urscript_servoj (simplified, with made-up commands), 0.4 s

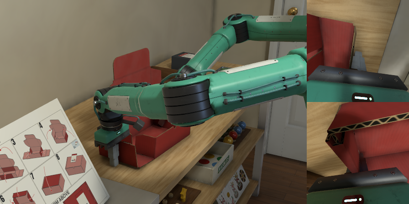R joints 84 12 -108 93 -126 73 -81, 627 16 25, 46 -6 -89, 14 99 0, 10. L joints 81 51 -100 84 90 -71 25, 637 356 17, -1 -8 -100, 13 99 -8, 0. Torso joints 597. Base. Camera 19 1403 664, 40 -85 -35, -90 -43 2
right: servoj([1.4723, 0.2166, -1.8812, 1.6172, -2.1907, 1.2794, -1.4110])
right: rq_move(233)
left: servoj([1.4208, 0.8979, -1.7374, 1.4712, 1.5714, -1.2438, 0.4344])
left: rq_move(255)
set_torso([0.597])
set_base([0.000, 0.000, 0.0000])

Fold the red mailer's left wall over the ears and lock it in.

right: servoj([1.4643, 0.2131, -1.8942, 1.6144, -2.2191, 1.2747, -1.3958])
right: rq_move(234)
left: servoj([1.4337, 0.8657, -1.7625, 1.4974, 1.4954, -1.2685, 0.5169])
left: rq_move(254)
set_base([0.000, 0.000, -0.0001])
